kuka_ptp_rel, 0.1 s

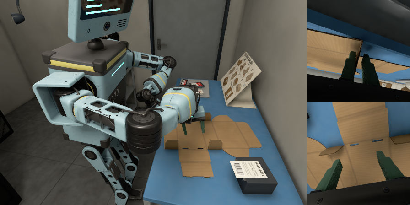R joints 100 29 -97 102 79 -80 -22, 476 -103 122, 21 2 -98, -97 -11 -21, 70. L joints 84 26 -117 136 22 -101 123, 332 112 29, 66 7 -75, -10 99 0, 14. Torso joints 514. Base. Camera 408 -733 672, -16 83 -53, 99 16 -4

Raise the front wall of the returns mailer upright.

L: GRIP(0.0)
